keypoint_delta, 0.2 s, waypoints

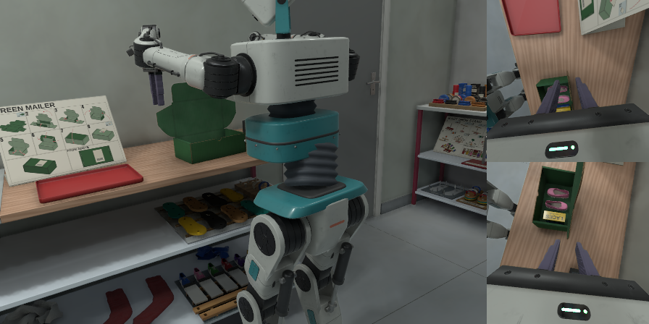R -27 180 1721, -35 91 -24, -57 0 82, 40. L -346 166 1496, 0 100 0, -58 0 82, 40. Base. Camera 1253, -2 28 96, 100 6 0

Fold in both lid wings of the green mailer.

R496511497 L500508501500500500501500500 B500500500
